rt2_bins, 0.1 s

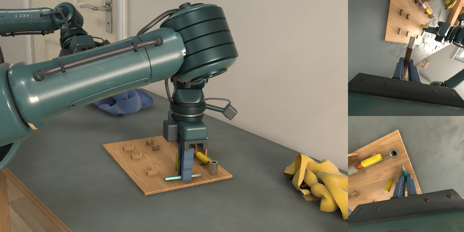R 482 -71 799, 0 -1 -100, -22 -97 1, 8. L 381 179 914, 0 -71 -71, 0 -71 71, 13. Base. Camera 3 -805 1226, 49 81 -33, 86 -51 3

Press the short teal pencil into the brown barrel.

0 128 128 128 128 128 128 255 128 128 128 128 128 128 255 128 128 128
